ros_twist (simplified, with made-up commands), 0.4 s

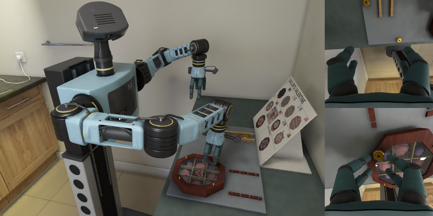R 449 72 71, -9 1 -100, -8 -100 0, 32, tips 18 -24 131, 19 24 131, -19 23 131, -19 -23 131. L 322 360 224, 0 0 -100, 0 -100 0, 106, tips 19 61 131, 19 -61 131, -19 -61 131, -19 61 131. Base. Camera 544 -682 662, -33 83 -44, 94 35 -4

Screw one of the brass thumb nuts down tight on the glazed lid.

right_twist: {linear: {x: 0.000, y: 0.002, z: -0.009}, angular: {x: 0.00, y: 0.00, z: 0.00}}
right_gripper: {position: 0.021}
right_thumb: {thumb_x: 0.000, thumb_y: 0.014, thumb_z: 0.000}
right_index: {index_x: 0.000, index_y: -0.019, index_z: 0.000}
right_middle: {middle_x: 0.000, middle_y: -0.012, middle_z: 0.000}
right_ring: {ring_x: 0.000, ring_y: 0.012, ring_z: 0.000}
left_twist: {linear: {x: 0.000, y: 0.000, z: 0.000}, angular: {x: 0.00, y: 0.00, z: 0.00}}
left_gripper: {position: 0.106}
left_thumb: {thumb_x: 0.000, thumb_y: 0.000, thumb_z: 0.000}
left_index: {index_x: 0.000, index_y: 0.000, index_z: 0.000}
left_middle: {middle_x: 0.000, middle_y: 0.000, middle_z: 0.000}
left_ring: {ring_x: 0.000, ring_y: 0.000, ring_z: 0.000}
cmd_vel: {linear: {x: 0.000, y: 0.000}, angular: {z: 0.000}}
